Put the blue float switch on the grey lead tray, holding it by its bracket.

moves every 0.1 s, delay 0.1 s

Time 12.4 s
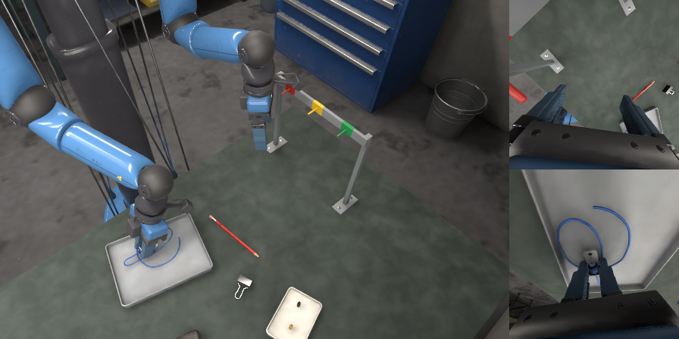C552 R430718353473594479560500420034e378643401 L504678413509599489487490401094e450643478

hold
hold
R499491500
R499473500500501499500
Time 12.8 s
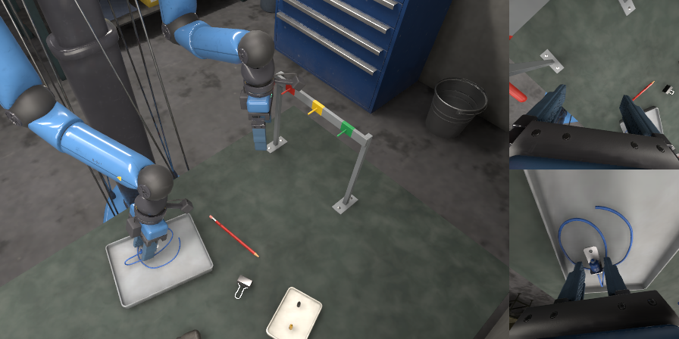C552 R430717353473594479560500420035e378643401 L504678413509599489487490401094e450643478

R497460503497501496505
R492456507493500492500
R488456510490500489510
R487457511489500487500
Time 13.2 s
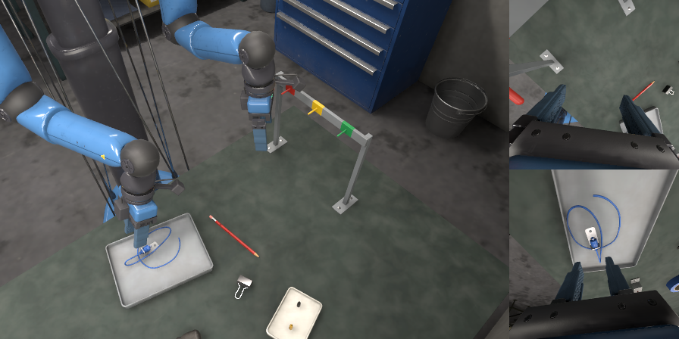C552 R428698355483594471559486420045e366644408 L504678413509599489487490401094e450643478

R486458511488500486505
R487458511488500485500
R490467508491500489500
R495484503495500495500
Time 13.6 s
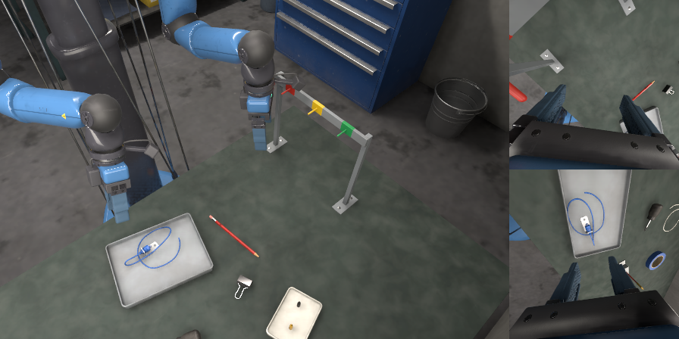C552 R422681359502590456554462425050e348641414 L504678413509599489487490401094e450643478

hold
hold
R500500500
hold
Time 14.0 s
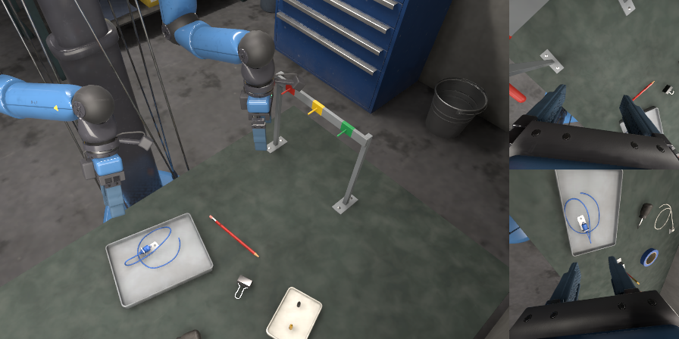C552 R422681359503589455553460425050e347640414 L504678413509599489487490401094e450643478

hold
hold
hold
hold
